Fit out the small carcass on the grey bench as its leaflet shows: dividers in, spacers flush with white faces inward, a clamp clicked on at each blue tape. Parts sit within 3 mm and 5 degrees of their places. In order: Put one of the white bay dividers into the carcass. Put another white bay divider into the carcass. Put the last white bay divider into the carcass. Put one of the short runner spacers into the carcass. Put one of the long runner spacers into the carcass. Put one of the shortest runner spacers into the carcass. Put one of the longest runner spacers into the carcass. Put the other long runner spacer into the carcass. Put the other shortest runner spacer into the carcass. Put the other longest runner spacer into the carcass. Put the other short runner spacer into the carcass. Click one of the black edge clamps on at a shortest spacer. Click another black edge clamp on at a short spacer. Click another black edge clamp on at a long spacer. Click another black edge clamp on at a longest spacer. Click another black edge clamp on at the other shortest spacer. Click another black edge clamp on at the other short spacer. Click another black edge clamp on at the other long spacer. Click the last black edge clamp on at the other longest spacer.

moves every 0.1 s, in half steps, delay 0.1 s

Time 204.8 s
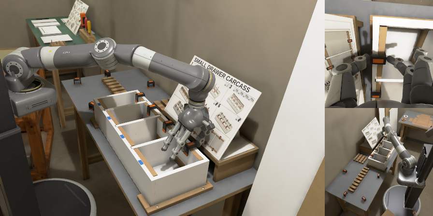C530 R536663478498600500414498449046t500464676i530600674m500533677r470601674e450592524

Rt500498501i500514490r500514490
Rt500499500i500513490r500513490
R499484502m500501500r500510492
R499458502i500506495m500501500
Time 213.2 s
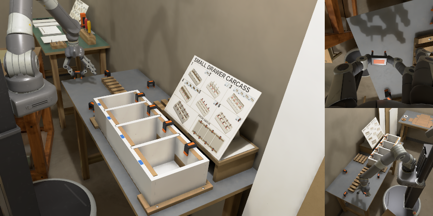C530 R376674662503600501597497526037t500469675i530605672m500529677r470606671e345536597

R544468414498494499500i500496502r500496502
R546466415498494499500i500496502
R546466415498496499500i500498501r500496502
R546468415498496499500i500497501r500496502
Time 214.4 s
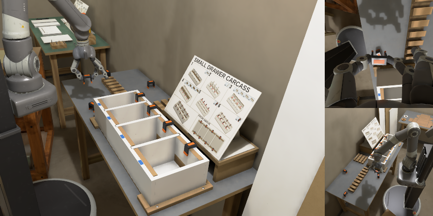C530 R406654605503600502592497539037t500469675i530595676m500529677r470598675e362516546

R549486410498494499500e510502432
R551488410498494499500e507504436
R549492410496494499500e502506447
R549496410496494499500e499504458
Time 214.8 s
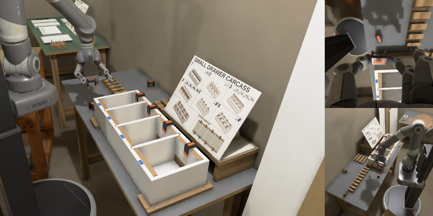C530 R417651585502600502590497543037t500469675i530594677m500529677r470597676e364516530

R551498410496494499500e498504470
R551502410496496499500e494500492
R548504413499496498500e494498513
R539506432499496498500e499496520
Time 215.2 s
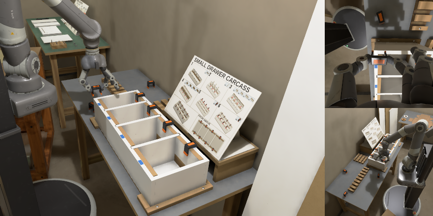C530 R427651564502600502588498547037t500469675i530594677m500529677r470596676e363517522

R527506453496496499500e506498518
R517504476e505500514
R509500490e502500509
Re501498504
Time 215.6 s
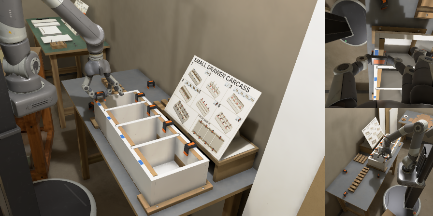C530 R433652554502600501587498550037t500469675i530594677m500529677r470596676e364517525

R502500499
hold
hold
hold
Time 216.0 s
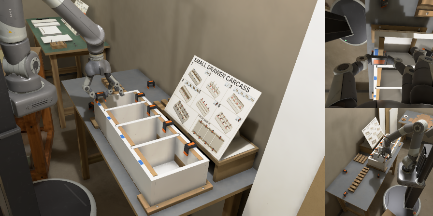C530 R434652553502600501587498550037t500469675i530594677m500529677r470596676e364517526

R501512498
R500524500498500499500
R499524502
R500522500
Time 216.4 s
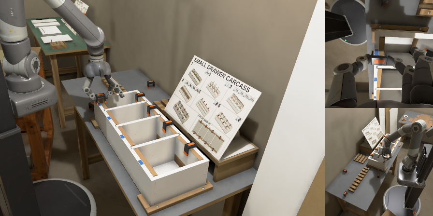C530 R434655553503600500587498550037t500469675i530594677m500529677r470596676e365516532

R501526498
R500530500
R500530500
R501526498
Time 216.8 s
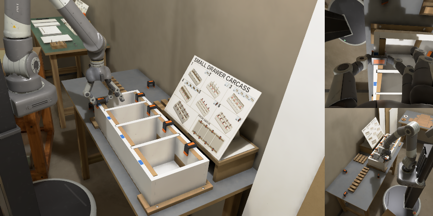C530 R434661553503600499587498550037t500469675i530594677m500529677r470596676e367517549

R501522498
R500516500
R498518499
R500522500
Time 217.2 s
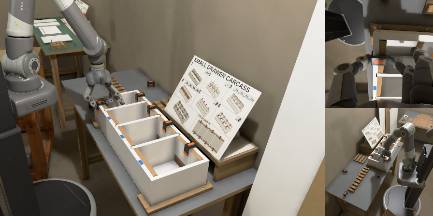C530 R434664553503600500587498550037t500469675i530594677m500529677r470596676e370518557

R500522500
R500520500
R500510500
R498502499
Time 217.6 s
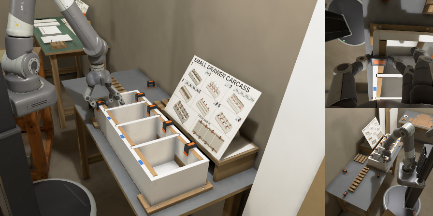C530 R434665553503600500587498550037t500469674i530594677m500529676r470596676e371519557

R498498499
R498494499
R499494498
hold
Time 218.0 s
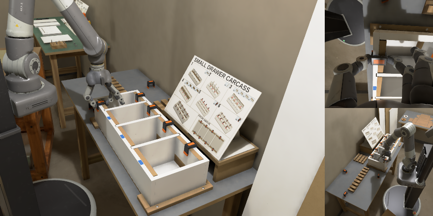C530 R434664553503600500587498550037t500469675i530594677m500529677r470596676e369518555

hold
Rt500521493m500467487
Rt500507498m500488497
Rt500499500m500501500
R500496500t500498500m500502500
Rt500497500m500502500
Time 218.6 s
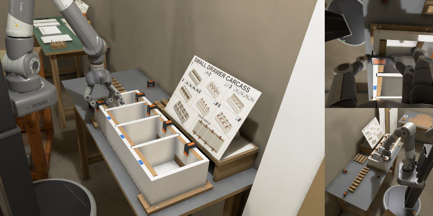C530 R434664553503600500587498550039t500469675i530594677m500530678r470596676e369518554

Rt500496500m500503500
Rt500494500i500515492m500504500r500514492
Ri500520489r500517490
Ri500523485r500516490
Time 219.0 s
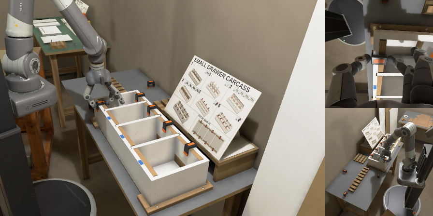C530 R434663553503600500587498550047t500464676i530597675m500535678r470599675e369518554

Ri500516489r500515489
R500496500i500511491m500501500r500512490
R500478500i500506495r500509492
R498462501i500502498r500505496
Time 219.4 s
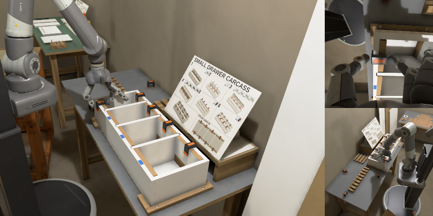C530 R434663553503600500587498550052t500461675i530622659m500537678r470619661e369518554

R498456501500498500500i500505496r500503498e479494368
R496456507500490500500e483502379
R496460514500480500500e483506417
R487478524498470499500i500501499e492504461
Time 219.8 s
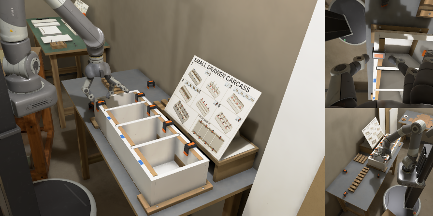C530 R434654554503600501585497553053t500461675i530624658m500537678r470625657e364517529

R486492527498464501500e495500495
R486498529499464502500e498498508
R484500529502464501500
R485500527502462501500
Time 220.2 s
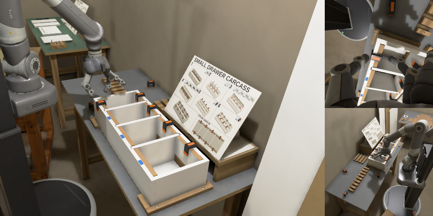C530 R431651559503600500569498573053t500461675i530625657m500537678r470625657e363517524

R486500527499462502500
R486502529499464502500
R486502529502464501500
R485502527502462501500
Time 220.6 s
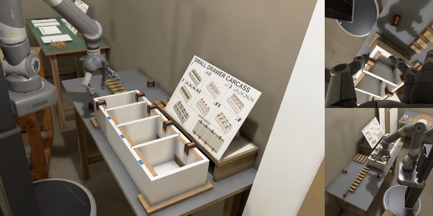C530 R428651565502600501548498588053t500461675i530625657m500537678r470625657e364517524

R485504527500462500500
R486504529500464500500
R486504529502464501500
R486508527502462501500
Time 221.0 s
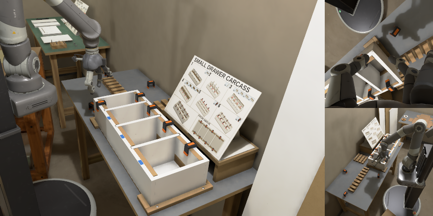C530 R424652572502600502517498599053t500461675i530625657m500537678r470625657e365517525

R486510527499462502500
R486514529500464500500
R486516529502464501500
R485520525502464501500
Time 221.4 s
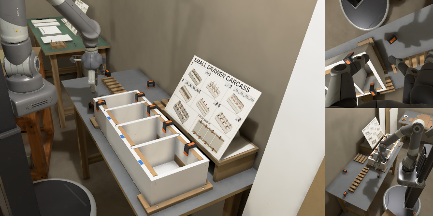C530 R421654579501600502487498599053t500461675i530625657m500537678r470625657e366517531

R486524527500462500500
R486528529500462500500
R486532529500464500500
R486536527502464501500
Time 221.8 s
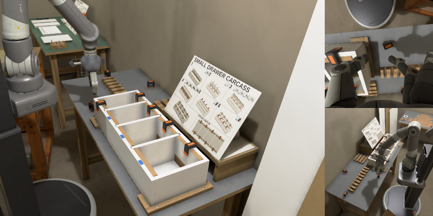C530 R418659585500600502459498591053t500461675i530625657m500537678r470625657e363516547

R486540527502462501500
R486548527502462501500
R487548525500466500500e510522571
R490540520500474500500e511520553
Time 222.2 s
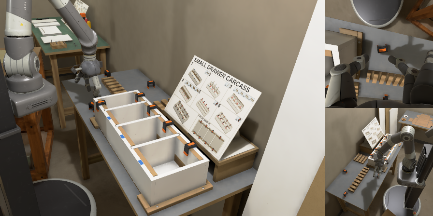C530 R414669591499600502435498576053t500461675i530625657m500537678r470625657e362520566

R492528514502482501500e513514530
R497514505502490501500
R499504502502496501500
hold
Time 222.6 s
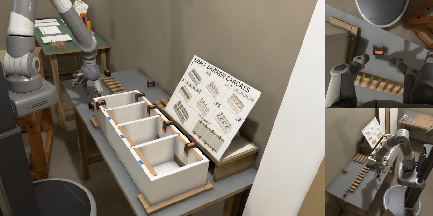C530 R413676594498600501424498565053t500461675i530625657m500537678r470625657e364523575

hold
hold
R500520500
R498540499
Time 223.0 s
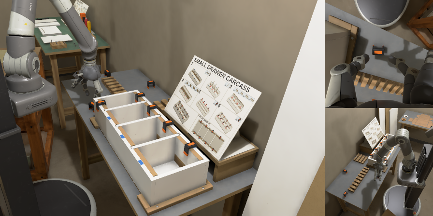C530 R413676595498600502424498565053t500461675i530625657m500537678r470625657e364523574

R500546500
R500544500t500504500m500496500
R500542500
R500534500t500504500m500495500
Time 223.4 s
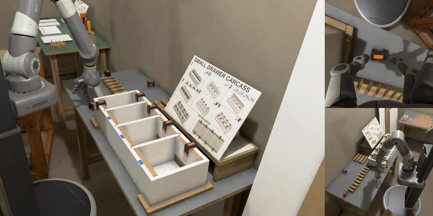C530 R413685595498600501424498565052t500461675i530625657m500537678r470625657e371528583

R500520500t500504500m500496500e515510512
Rt500504500m500496500e505504505
R500502500t500504500m500496500
R500502500t500499500m500499500
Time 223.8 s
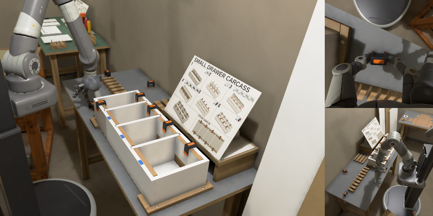C530 R413690595498600501424498565043t500466676i530625657m500532678r470625657e375531586

Rt500509498i500497502m500484496r500498502
Rt500520494i500494505m500468488r500495505
Rt500528489i500493506m500459481r500491508
Ri500492506r500491507
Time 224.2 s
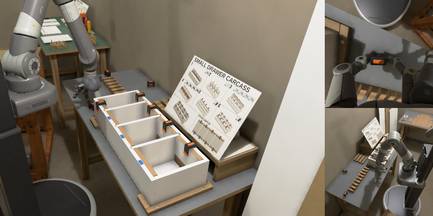C530 R413691595498600502424498565038t500467675i530622659m500529678r470623659e375531586

R500496500t500529489i500492506m500459481r500492506
R500472500t500528490i500492506r500492506
R500444500i500492505r500492505
R501422496500502500500i500492505r500492505
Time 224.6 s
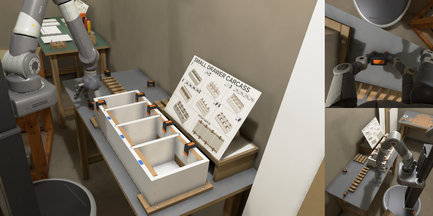C530 R413688595498600502424498565037t500469675i530613666m500529677r470613667e373529585

R505408491500508500500i500492505r500495503
R512408478500518500500i500492505r500494503e457460404
R518416465498526501500i500492504e477468392
R521432462498530501500e499476388
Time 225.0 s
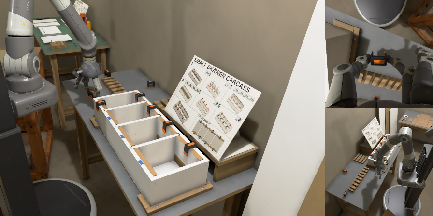C530 R414669592499600503428497570037t500469675i530603673m500529677r470604672e362520565

R523446461498532501500r500495502
R524454459498532501500i500497501r500495502e527494383
R525456455498534499500e520502385
R526458451498538499500r500497501e506506408
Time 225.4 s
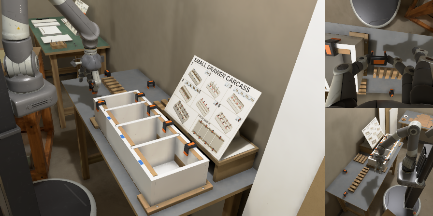C530 R418656584498600503446496584037t500469675i530597675m500529677r470598675e366516538

R526462451496538499500e489504439
R526470455496536499500e479502470
R526476455498538499500e474500489
R525480453498538499500e479500492
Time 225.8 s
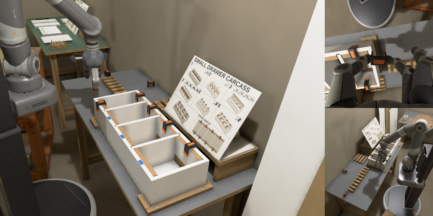C530 R424648573500600503472497596037t500469675i530595676m500529677r470595676e364517522

R525484453498536501500e482498499
R525490453500536500500e485498508
R525494455498536499500e489498510
R525498453498536499500e497498510
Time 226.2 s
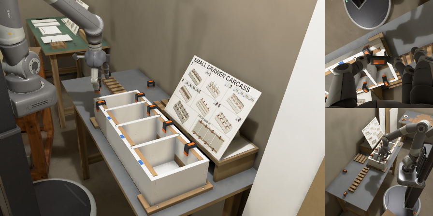C530 R430644562500600503501497600037t500469675i530595676m500529677r470595676e360517521

R525502453500536500500e503498513
R525506453500536500500e505498520
R525508455498536499500e510498525
R525510455498536499500e513498530
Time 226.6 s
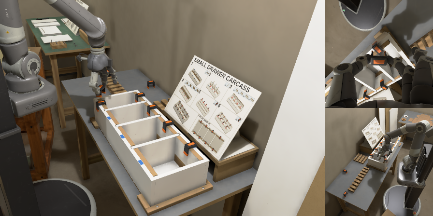C530 R435645552501600503529497596037t500469675i530595676m500529677r470595676e360517524

R527510453498534499500e515498535
R525512453498534499500
R525512455500536500500
R525512453500536500500
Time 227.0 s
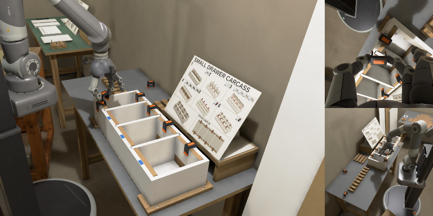C530 R441647541501600502554498584037t500469675i530595676m500529677r470595676e363516532

R525514453498536499500
R525516455498536499500
R526514455500536500500
R523512459501530498500
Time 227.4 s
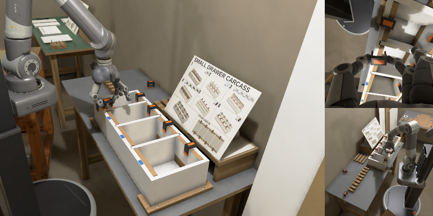C530 R446650531501600501576498565037t500469675i530595676m500529677r470595676e372517546

R517510469499522498500
R507506481498514499500
R504502493500506500500
R503500497500502500500
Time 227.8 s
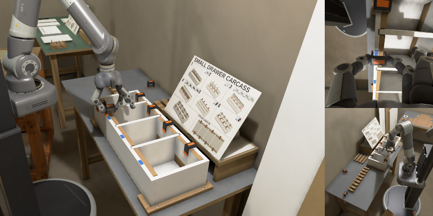C530 R450652524502600501586498550037t500469675i530595676m500529677r470595676e379520553

hold
R500500500
hold
hold
hold
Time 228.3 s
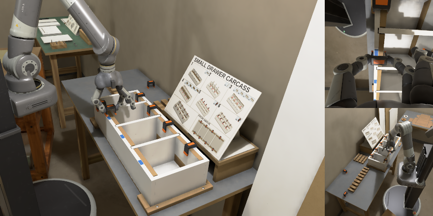C530 R451652524502600501587498550037t500469675i530595676m500529677r470595676e380520553

hold
R498500499
hold
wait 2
R498510499
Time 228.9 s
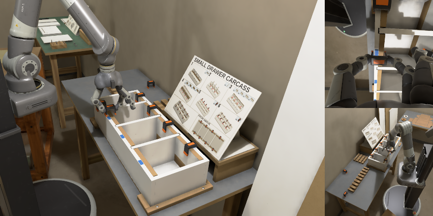C530 R450652524502600501587498550037t500469675i530595676m500529677r470595676e380520553

R496522499
R498524499498500499500
R499522502
R500524500
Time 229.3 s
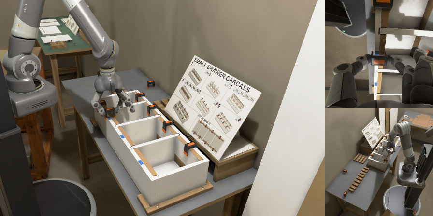C530 R450657524502600500587499550037t500469675i530595676m500529677r470595676e382521555

R498530499
R499532498
R496530499e525512515
R496522499e520510511
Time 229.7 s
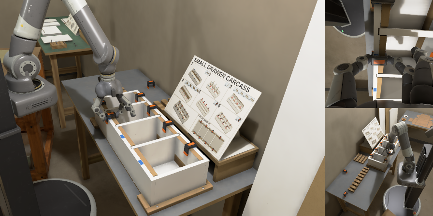C530 R451663524502600500587498550037t500469675i530595676m500529677r470595676e388523557

R496516499e515506506
R496518499e515506504
R496522499e515508504
R496520501500500500500e511508505
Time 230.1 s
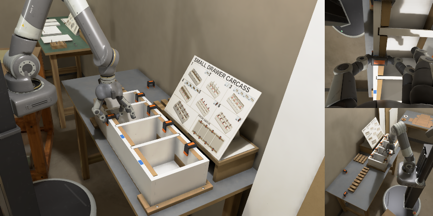C530 R451665524502600500587498550037t500470674i530595676m500530677r470595676e391524559

R496518501
R496510501
R496502501
R496496501
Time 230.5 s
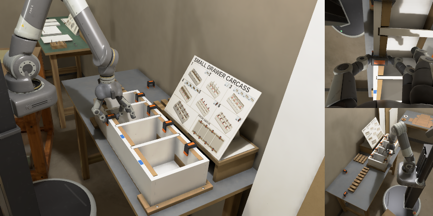C530 R451665524503600500587497550037t500470674i530595676m500530677r470595676e390524558

R496492501
R496492501
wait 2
Rt500514496m500477493
Rt500499500m500499500
Rt500498500m500501500
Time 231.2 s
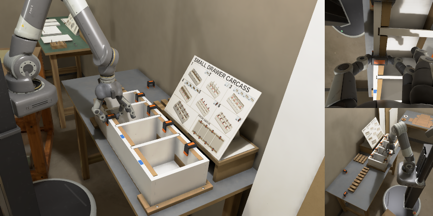C530 R451664524503600500587498550037t500470675i530595676m500530677r470595676e389524558

Rt500497500m500502500
Rt500496500m500502500
Rt500495500i500508496m500503499r500509496
Rt500495500i500516491m500503499r500519490
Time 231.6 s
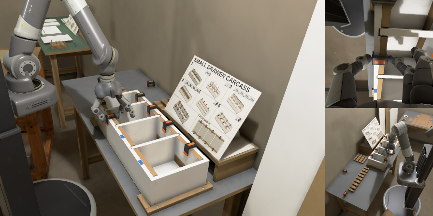C530 R450663524502600500587498550044t500467675i530595676m500534678r470595676e388524558

Ri500517490r500520489
Rt500497500i500516490m500501500r500517488
Ri500512491r500512491
R500484500i500510492r500508493
